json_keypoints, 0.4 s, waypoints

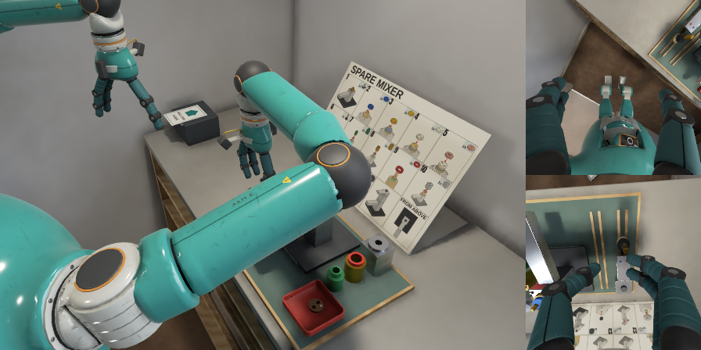R 525 -202 136, 0 0 -100, 55 83 0, 36, tips 0 -27 145, 12 26 146, -12 26 147. L 436 49 281, 0 0 -100, 0 -100 0, 126, tips 0 75 145, 12 -74 147, -12 -74 147. Base. Camera -107 -548 714, 69 37 -62, 45 -89 -3
{"right": {"points": [525.2, -201.8, 255.8, 509.4, -225.5, 135.8, 540.5, -178.7, 135.7], "thumb": [0.0, -27.1, 145.5], "index": [11.5, 26.2, 146.4], "middle": [-11.5, 26.2, 146.5]}, "left": {"points": [436.5, 49.0, 401.3, 436.5, -24.0, 281.4, 436.4, 122.1, 281.3], "thumb": [0.0, 75.1, 145.4], "index": [11.5, -74.0, 146.6], "middle": [-11.5, -74.0, 146.6]}, "base": [0.0, 0.0, 0.000]}

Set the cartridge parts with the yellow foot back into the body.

{"right": {"points": [528.1, -178.2, 238.6, 512.7, -201.8, 118.6, 543.7, -154.7, 118.6], "thumb": [0.0, -27.5, 145.7], "middle": [-11.5, 25.5, 146.5]}, "left": {"points": [436.2, 48.9, 401.5, 436.2, -24.3, 281.5, 436.1, 121.8, 281.4]}, "base": [0.2, -0.2, 0.000]}
